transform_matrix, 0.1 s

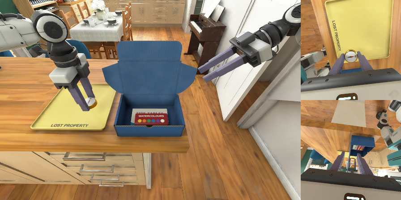R 537 -197 175, -1 77 -64, -100 1 4, 50. L 486 239 81, 0 0 -100, 100 -1 0, 53. Base. Head 0 45. Camera 151 0 426, 71 0 -71, 0 -100 0
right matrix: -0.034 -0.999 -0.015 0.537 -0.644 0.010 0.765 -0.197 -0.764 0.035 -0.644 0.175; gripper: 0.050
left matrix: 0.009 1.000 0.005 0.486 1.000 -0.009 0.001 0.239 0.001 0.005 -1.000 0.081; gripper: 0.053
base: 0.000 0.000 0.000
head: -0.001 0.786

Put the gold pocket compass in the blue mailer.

right matrix: -0.033 -0.999 -0.014 0.537 -0.644 0.010 0.765 -0.197 -0.764 0.035 -0.644 0.176
left matrix: 0.008 1.000 0.000 0.456 1.000 -0.008 0.002 0.239 0.002 0.000 -1.000 0.111; gripper: 0.043
